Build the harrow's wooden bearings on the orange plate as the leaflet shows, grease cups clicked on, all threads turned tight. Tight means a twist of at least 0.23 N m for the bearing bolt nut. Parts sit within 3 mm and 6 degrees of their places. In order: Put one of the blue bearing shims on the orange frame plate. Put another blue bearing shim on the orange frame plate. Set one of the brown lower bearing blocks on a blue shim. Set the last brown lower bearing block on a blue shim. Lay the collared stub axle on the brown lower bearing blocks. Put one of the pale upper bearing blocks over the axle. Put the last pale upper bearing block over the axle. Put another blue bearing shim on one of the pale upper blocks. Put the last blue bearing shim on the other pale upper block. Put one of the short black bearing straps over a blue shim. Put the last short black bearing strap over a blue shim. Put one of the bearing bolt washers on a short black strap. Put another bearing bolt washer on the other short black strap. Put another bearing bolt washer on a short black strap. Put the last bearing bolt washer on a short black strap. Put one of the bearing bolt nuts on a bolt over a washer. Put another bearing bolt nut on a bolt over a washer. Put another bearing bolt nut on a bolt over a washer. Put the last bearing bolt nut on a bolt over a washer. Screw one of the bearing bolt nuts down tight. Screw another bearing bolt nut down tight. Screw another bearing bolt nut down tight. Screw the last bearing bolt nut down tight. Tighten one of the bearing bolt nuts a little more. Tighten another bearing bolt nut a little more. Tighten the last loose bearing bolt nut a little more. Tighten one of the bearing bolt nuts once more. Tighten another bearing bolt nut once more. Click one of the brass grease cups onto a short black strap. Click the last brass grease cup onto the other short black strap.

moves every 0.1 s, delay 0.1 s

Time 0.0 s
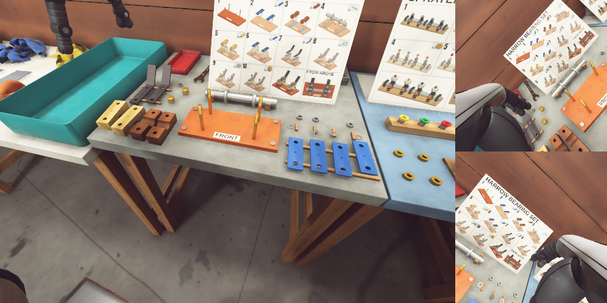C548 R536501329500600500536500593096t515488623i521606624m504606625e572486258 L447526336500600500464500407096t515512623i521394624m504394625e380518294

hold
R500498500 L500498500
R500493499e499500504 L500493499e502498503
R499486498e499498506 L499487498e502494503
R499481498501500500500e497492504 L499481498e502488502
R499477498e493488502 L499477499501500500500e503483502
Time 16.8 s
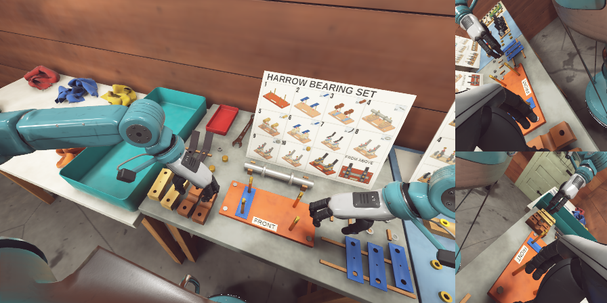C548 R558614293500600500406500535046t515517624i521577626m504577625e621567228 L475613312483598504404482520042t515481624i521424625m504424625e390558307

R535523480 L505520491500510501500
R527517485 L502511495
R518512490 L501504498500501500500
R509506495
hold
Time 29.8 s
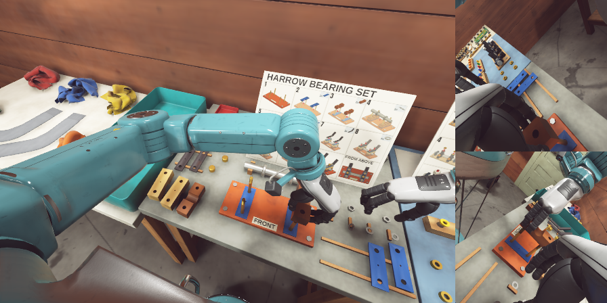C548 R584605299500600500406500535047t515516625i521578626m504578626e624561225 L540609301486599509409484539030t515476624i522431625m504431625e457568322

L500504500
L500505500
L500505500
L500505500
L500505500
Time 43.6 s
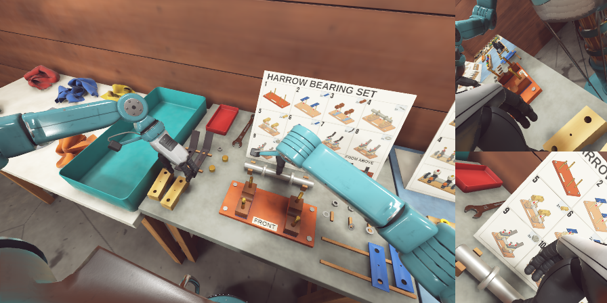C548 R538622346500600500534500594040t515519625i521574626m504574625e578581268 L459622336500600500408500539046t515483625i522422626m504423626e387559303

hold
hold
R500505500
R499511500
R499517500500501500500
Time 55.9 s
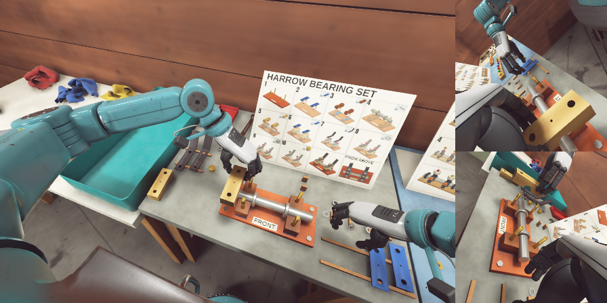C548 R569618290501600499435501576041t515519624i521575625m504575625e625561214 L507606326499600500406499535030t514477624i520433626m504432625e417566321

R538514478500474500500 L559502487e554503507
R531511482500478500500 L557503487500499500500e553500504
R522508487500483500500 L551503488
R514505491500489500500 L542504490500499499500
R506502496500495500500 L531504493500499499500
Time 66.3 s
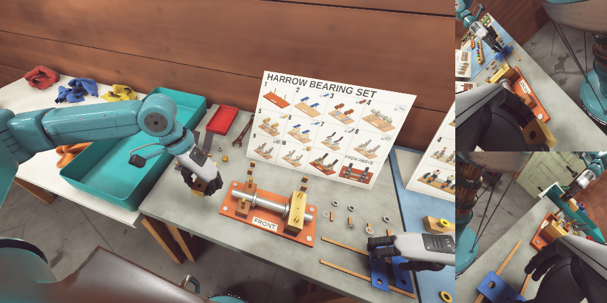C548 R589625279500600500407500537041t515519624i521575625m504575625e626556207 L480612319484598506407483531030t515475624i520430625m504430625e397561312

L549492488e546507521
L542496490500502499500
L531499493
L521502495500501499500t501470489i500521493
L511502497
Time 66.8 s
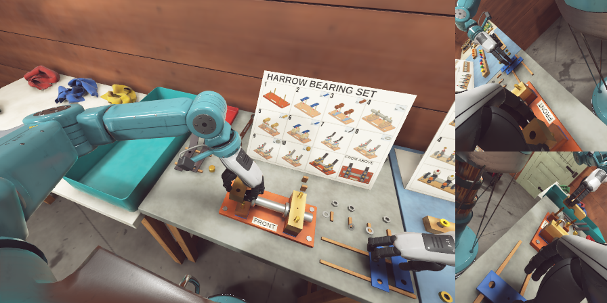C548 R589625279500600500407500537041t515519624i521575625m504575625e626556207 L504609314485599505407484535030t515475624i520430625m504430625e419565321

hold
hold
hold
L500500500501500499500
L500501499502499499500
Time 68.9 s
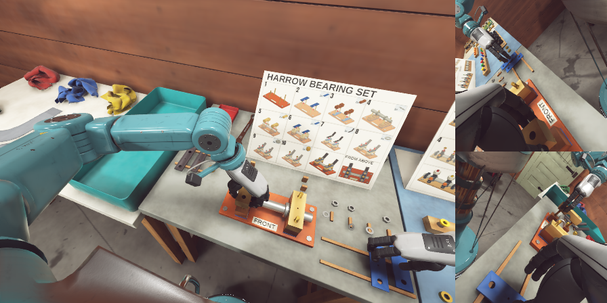C548 R589625279500600500407500537041t515519624i521575625m504575625e626556207 L507615313488599510406486532030t514476624i521430625m505430625e419569320

L500516500
L500513500
L500510500
L500507500
L500504500
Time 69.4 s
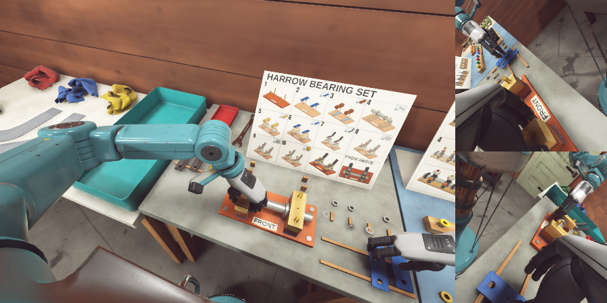C548 R589625279500600500407500537041t515519624i521575625m504575625e626556207 L507623313488599510406486532030t514476624i521430625m505430625e419573318

hold
hold
R500505499500499500500 L500500500t502484496i500510498m500507498
R501511497 L500499500t501500500i500500501m500501500
R501517497499498500500 Lt500501500i500499500m500499500
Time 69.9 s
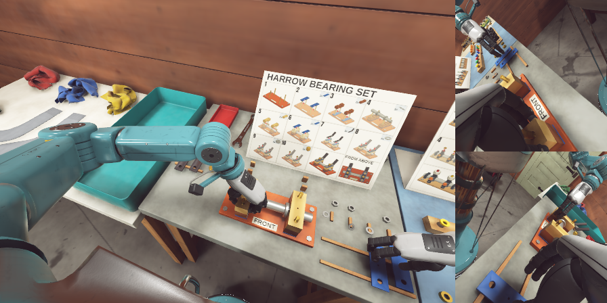C548 R589625279500600500407500537041t515519624i521575625m504575625e626556207 L507624313488599510406486532030t514476624i521431625m505430625e419573318

R501520497 L500497500t500501500i500499500m500498500
R500519499 L500489500t500501499i500498499m500498499
R500517499 L500481500t500502500i500498500m500497500
R500513500 L500476500t500507500i500493500m500494500
R500509500 L500476500t500506500i500494500m500496500
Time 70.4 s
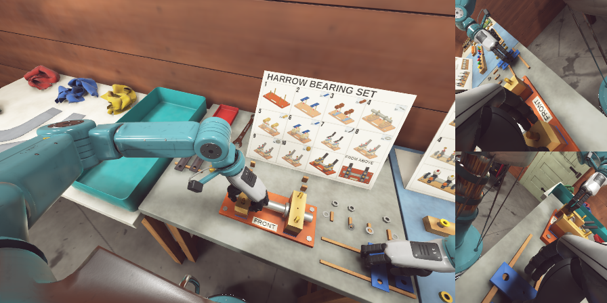C548 R589635278500600499406500535041t515519624i521575625m504575625e625560208 L507619313488599510406486532037t515479624i521427625m504427625e419571319

L500485500t501504500i500497500
L500495500
hold
hold
Rt500504500i500496500m500495500 Lt500499500
hold
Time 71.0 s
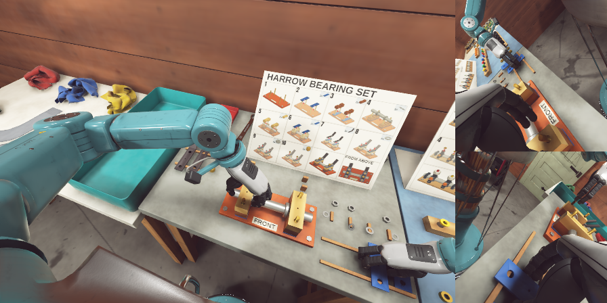C548 R589637278500600499406500535041t515519624i521575625m504575625e625561209 L507613313488599510406486532046t515484624i521423625m504423625e420569320

Ri500496500
Rt500503500i500496500m500495500
Rt500498500i500496500m499500500
Rt500499500i500501500
R500501500t500508499i499497499m500498499
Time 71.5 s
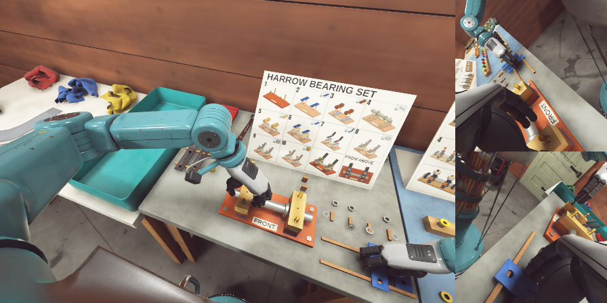C548 R589637278500600499406500535034t515521624i521570625m504570625e625561209 L507613313488599510406486532046t515483624i521423625m504423625e420569320

Rt501516497i499493498m501495498
Rt501520496i499489497m501493498
R500500500t501518496i500489497
Ri500488497m500493498
hold
Rm500493498
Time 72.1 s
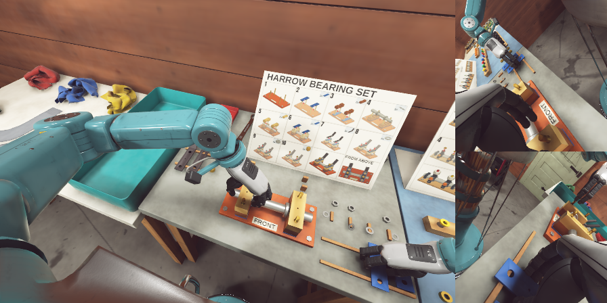C548 R589637278500600499406500535031t515524624i521569625m504570625e625561209 L507613313488599510406486532046t515483624i521423625m504423625e420569320

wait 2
R498485501 L495493508500500499500
R494470503 L489487517t500491499i500505499m500503499
R478464512 L480493531499500498500t500498500i500502500m500502500
R462467521e500500522 L474503542497500497500t500494500i500504500m500503500
R452471526e498505532 L470510547497500497500t501484497i499511499m500506499
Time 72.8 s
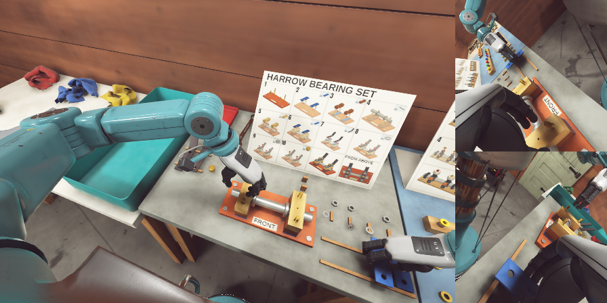C548 R585628280500600499406500535031t515523624i521569625m504569625e626559210 L502610320490599510406487532038t515479624i521426625m504425625e415566320

R450474527 L470512548498501497500t500498500i500502500m500501500
R449475527 L471513547498501497500t500505501i500498501
R449475527 L471514546498500497500i500494501
R448479527 L471517546498500498500
R447483528501499500500 L471518545498501498500
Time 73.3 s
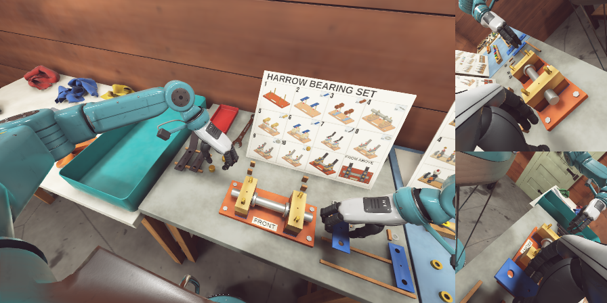C548 R559613294500600499406501535031t515523624i521569625m504569625e622563230 L487616344496600504406495533036t515478624i521427626m504426625e407565317

R446491529e473506551 L475516540498501498500
R446499529 L478514535499500498500
R445503529 L483510527500500499500
R446503529t502518495 L488507519500500499500
R451504526 L494504510
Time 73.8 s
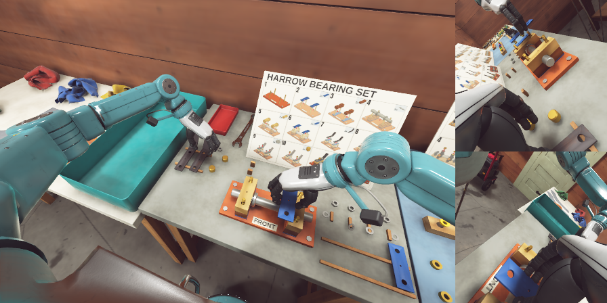C548 R530610309501600499406501534031t515523624i521569625m504569625e606568256 L474624364500600500406500534039t515480625i521426626m504426625e412567318

R458505523
R469507517
R479507512
R490505506
R497502502
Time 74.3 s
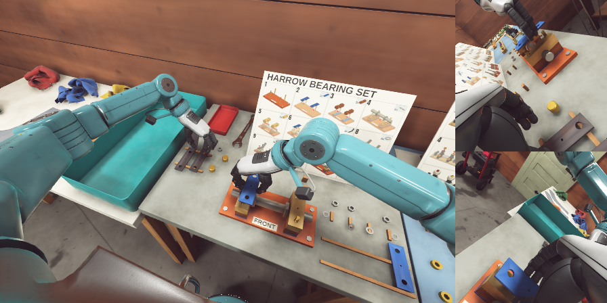C548 R510613320501600499406501534031t516523624i521569625m504569625e589570270 L473625366501600500406500534039t515480625i521426626m504426625e414567319

hold
hold
hold
R500502499500500501500
R500504499500499501500
R501505499
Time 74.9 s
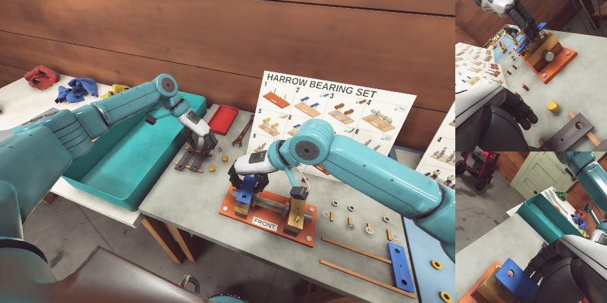C548 R509614320500600500406500534031t516523624i521569625m504569625e588571270 L473625366501600501406500534039t515480625i521426626m504426625e414567319

R500505500
R500505500
R500505500
R500505500
R500505500
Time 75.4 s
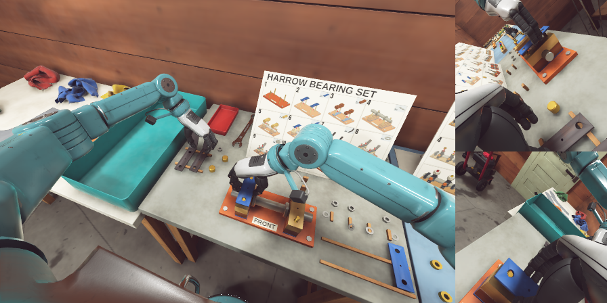C548 R509616320499600500406500534031t516523624i521569625m504569625e588572269 L473625366500600501406500534039t515480625i521426626m504426625e414567319

R500505500
R500505500
R500505500
R500505500
R500505500
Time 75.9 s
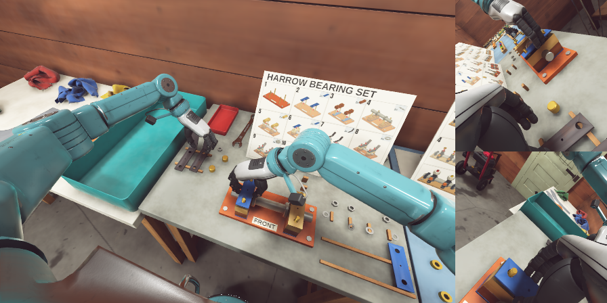C548 R509619320500600500406500534031t516523624i521569625m504569625e588574269 L473625366500600501406500534039t515480625i521426626m504426625e414567319

R500504500
R500505500
R500505500
R500499500
hold
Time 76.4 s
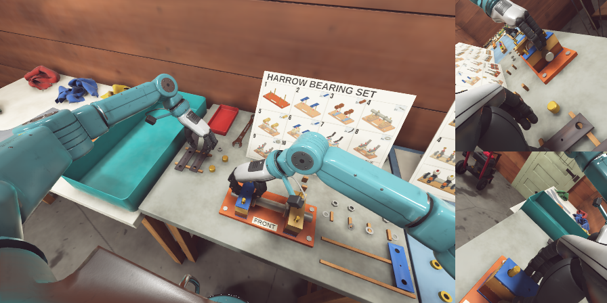C548 R509621320499600500406499534031t516524624i521569625m504569625e587574268 L473625366500600501406500534039t515480625i521426626m504426625e414567319

hold
hold
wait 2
R501500500t500514497i500492499m500495499
R501499499t500505499i500497499m500498499
Rt500499500i500501500m500501500
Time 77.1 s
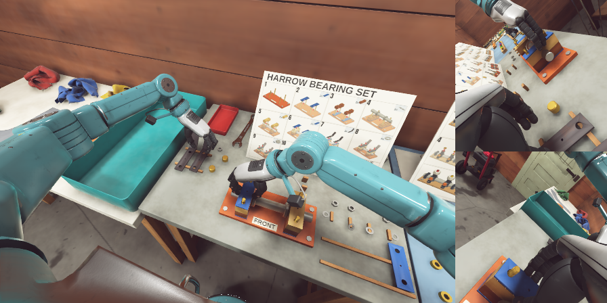C548 R509621320500600500406500534031t516524624i521569625m504569625e587574268 L473625366500600501406500534039t515480625i521426626m504426625e414567319

R500496500t500498500
R501485500t500498500i500502500m500502500
R506474497t500498500i500502500m500502500
R524476488t500495500i500505500m500506500
R542484479i500505500
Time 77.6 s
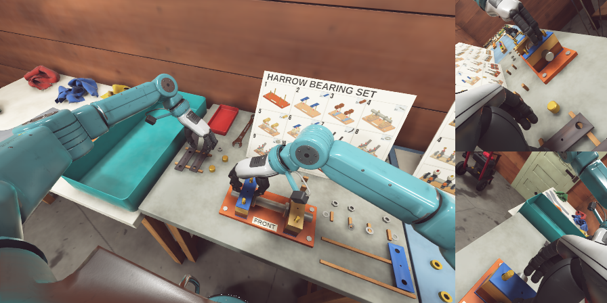C548 R510615319500600500406500534036t515521624i521572625m504572625e589572269 L473625366501600501406500534039t515480625i521426626m504426625e414567319

R553492474m500504500
R555495473
R555497473
R555499473
R555502473e531487454
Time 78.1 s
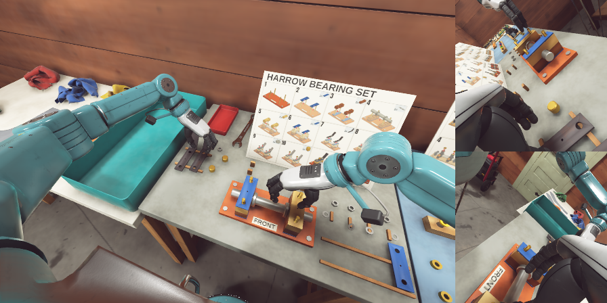C548 R533610308499600500406499534045t515517624i521577625m504577625e610569251 L473625366501600501406500534039t515480625i521426626m504426625e414567319

R554507472
R554511473
R554515474
R553516474
R553516474
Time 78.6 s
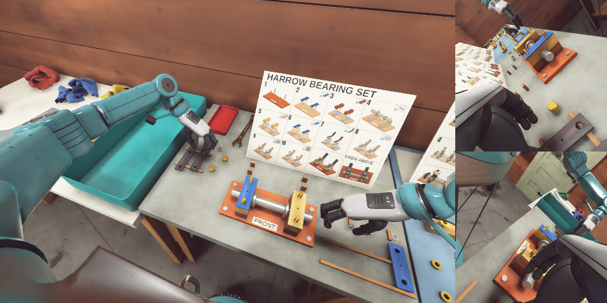C548 R565613293499600500406499534045t515517624i521577625m504577625e623563225 L473625366501600501406500534039t515480625i521426626m504426625e414567319

R553517474499499499500
R552517474
R547515477
R541512480
R531510485
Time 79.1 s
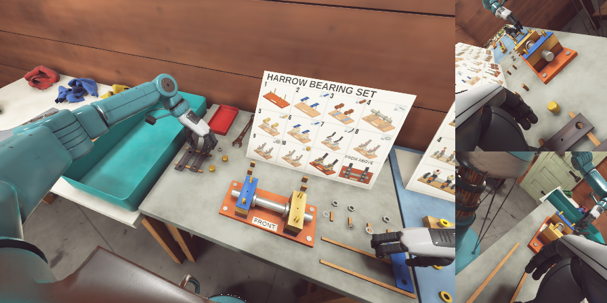C548 R593622279500600500406500533045t515517624i521577625m504577625e626556207 L473625366501600501406500534039t515480625i521426626m504426625e414567319

R521507489
R511504494
hold
hold
hold
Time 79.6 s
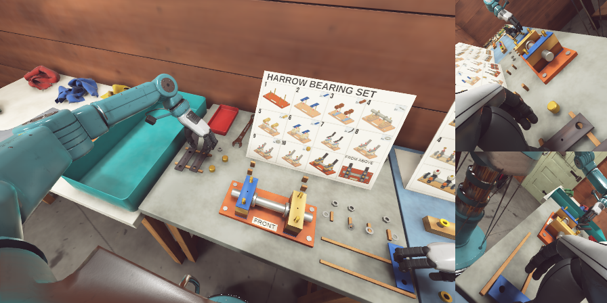C548 R603625274500600499406500533045t515517624i521577625m504577625e626554203 L473625366500600501406500534039t515480625i521426626m504426625e414567319

R500505500
R500511500500499500500
R499517500500498500500
R499519500e499506505
R500519499e499505504
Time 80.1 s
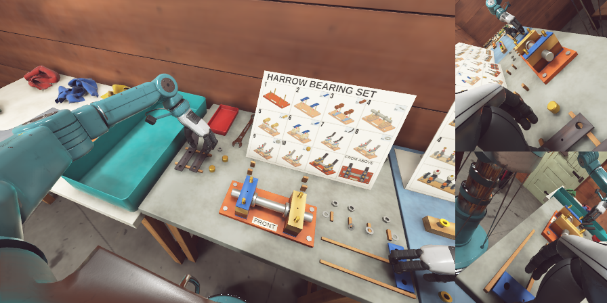C548 R602630274500600499405500531045t515517624i521577625m504577625e626556204 L473625366500600501406500534039t515480625i521426626m504426625e414567319

R500516500e499505504
R499513500
R500508501
R500504500
hold
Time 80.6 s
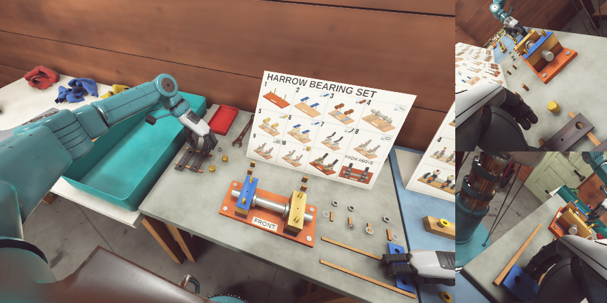C548 R602637274500600499405500531045t515517624i521577625m504577625e625559206 L473625366500600501406500534039t515480625i521426626m504426625e414567319

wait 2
Rt500505500i500496500m500495500
hold
Ri500496500m500495500
Rt500504500i500496500m500495500
Rm500495500
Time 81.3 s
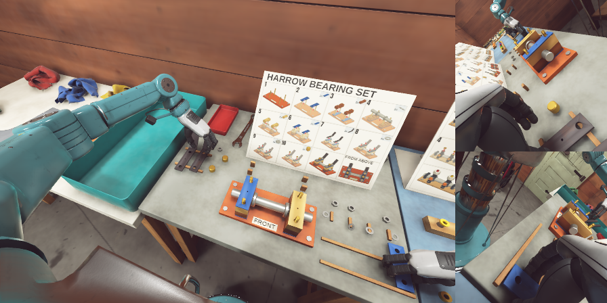C548 R602637274500600499405500531037t516521624i521573625m504572625e625559206 L473625366500600501406500534039t515480625i521426626m504426625e414567319

Rt500503500i500497500m500498500
Rt500498500i500496500m500501499
Rt500503500i500499500m500498499
Rt500511498i499495499m500495499
Rt501519496i499492498m500493499
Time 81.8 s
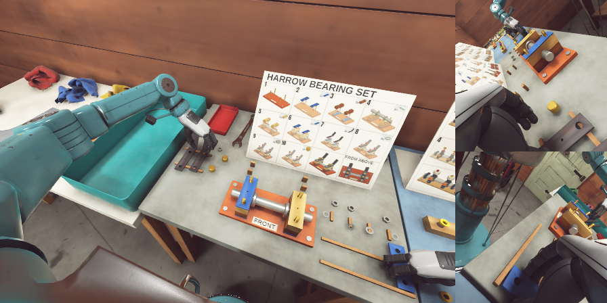C548 R602637274500600499405500531035t515521624i521570625m504571625e625559206 L473625366500600501406500534039t515480625i521426626m504426625e414567319

Rt501520495i499490497m500493498
Rt501520495i500488497m500492498
Rt501519495
hold
hold
R499487500
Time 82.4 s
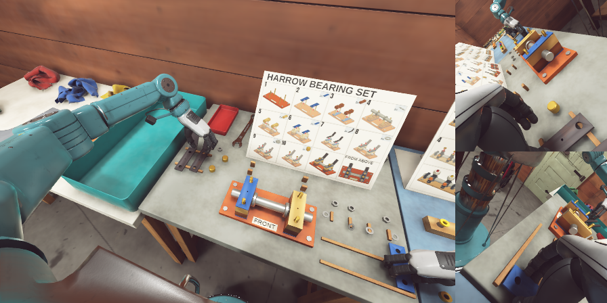C548 R602637274500600499405500531031t516523624i521569625m504569625e625559206 L473625366500600501406500534039t515480625i521426626m504426625e414567319

R495473502
R481468510
R466471517
R456475523
R453479524501501500500
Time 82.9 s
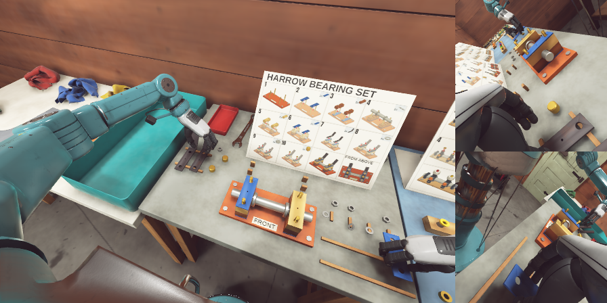C548 R592624279500600499405501531031t516523624i521569625m504569626e626557207 L473625366500600501406500534039t515480625i521426626m504426625e414567319

R452481524
R452482524500501501500e496509532
R452483524500501501500
R451484524500501500500m501491497
R451485524500501500500
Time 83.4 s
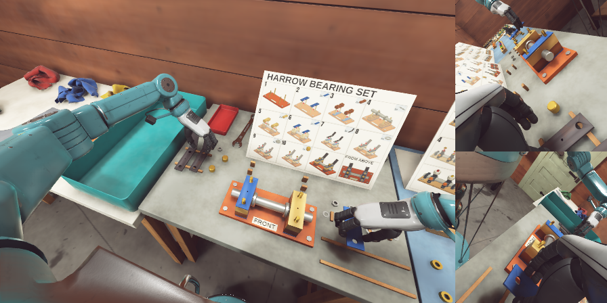C548 R567615292500600499406500533031t516523624i521569625m504569626e624562222 L473625366500600501406500534039t515480625i521426626m504426625e414567319

R452487524
R456493522501501500500
R461499519
R473504513
R485508508
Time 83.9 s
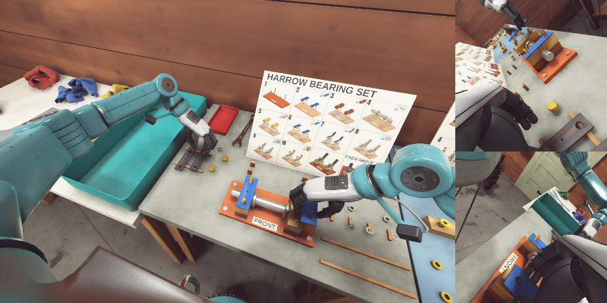C548 R545611302501600500406501534031t516523624i521569625m504569626e615567243 L473625366500600501406500534039t515480625i521426626m504426625e414567319

R493506504
R498502501500501501500
hold
hold
R500500500502500500500
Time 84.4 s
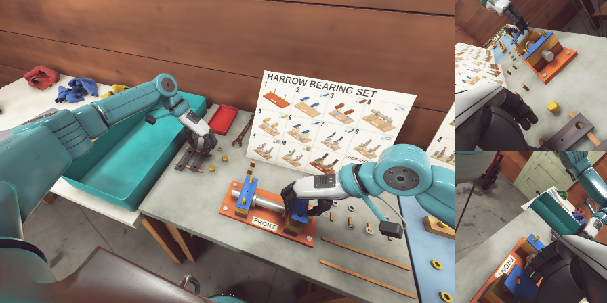C548 R541613305500600500406500535031t516523624i521569625m505569626e612569247 L473625366500600501406500534039t515480625i521426626m504426625e414567319

R500501499504500499500
R500502498506500499500
R500503498507500499500
R500503499505500499500
R500503499e502498498
